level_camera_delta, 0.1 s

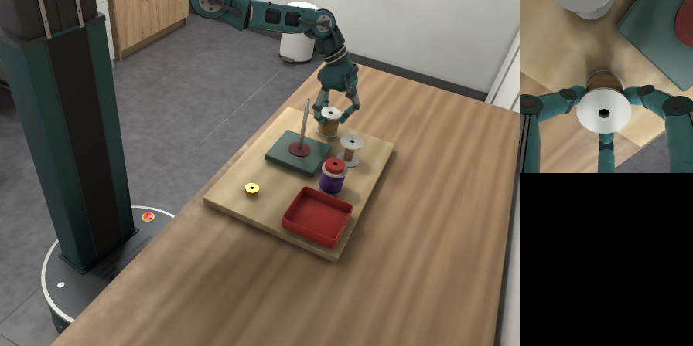R 239 641 994, 0 100 0, -95 0 32, 46, tips 0 -34 152, 26 15 152, -26 15 153. Base. Camera 1520, 6 65 76, 100 -9 0

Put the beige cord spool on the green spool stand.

R500480500500500500485t500509497i486492495m515492495 B500500500
